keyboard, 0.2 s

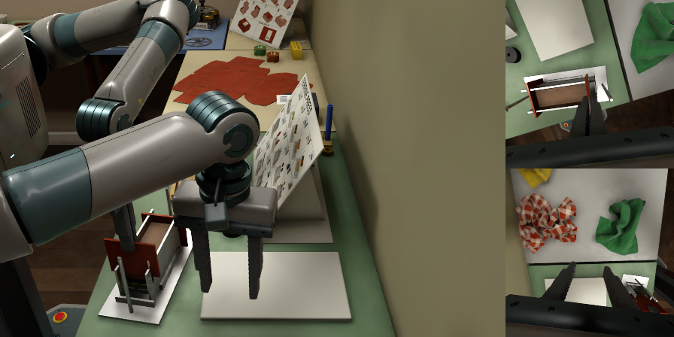R -39 511 480, 0 100 0, -98 0 19, 60. L -244 603 676, 0 100 0, -19 0 -98, 4. Base. Camera 758, -1 54 84, 100 1 0

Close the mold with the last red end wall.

L> f12 x4
